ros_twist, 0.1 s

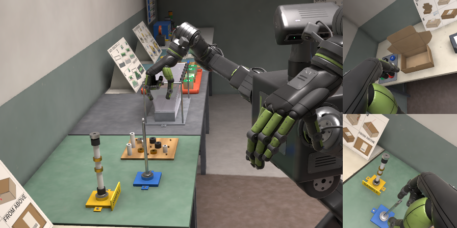R 357 -285 327, 5 21 -98, 97 -25 0, 24, tips 15 19 124, 15 74 125, 6 44 74, -10 40 66, -21 39 60. L 327 462 457, 0 0 -100, -100 0 0, 96, tips 15 12 123, 21 -106 124, 4 -106 125, -13 -107 122, -28 -104 102. Base. Camera 657 1010 757, -24 -91 -35, -96 27 -5

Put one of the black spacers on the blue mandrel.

right_twist: {linear: {x: -0.051, y: -0.225, z: -0.101}, angular: {x: 0.07, y: -0.08, z: -0.13}}
right_gripper: {position: 0.025}
right_thumb: {thumb_x: 0.000, thumb_y: 0.000, thumb_z: 0.000}
right_index: {index_x: 0.000, index_y: 0.000, index_z: 0.000}
right_middle: {middle_x: 0.000, middle_y: 0.000, middle_z: 0.000}
right_ring: {ring_x: 0.000, ring_y: 0.000, ring_z: 0.000}
right_little: {little_x: 0.000, little_y: 0.000, little_z: 0.000}
left_twist: {linear: {x: 0.000, y: 0.000, z: 0.000}, angular: {x: 0.00, y: 0.00, z: 0.00}}
left_gripper: {position: 0.096}
left_thumb: {thumb_x: 0.000, thumb_y: 0.000, thumb_z: 0.000}
left_index: {index_x: 0.000, index_y: 0.000, index_z: 0.000}
left_middle: {middle_x: 0.000, middle_y: 0.000, middle_z: 0.000}
left_ring: {ring_x: 0.000, ring_y: 0.000, ring_z: 0.000}
left_little: {little_x: 0.000, little_y: 0.000, little_z: 0.000}
cmd_vel: {linear: {x: 0.000, y: 0.000}, angular: {z: 0.00}}
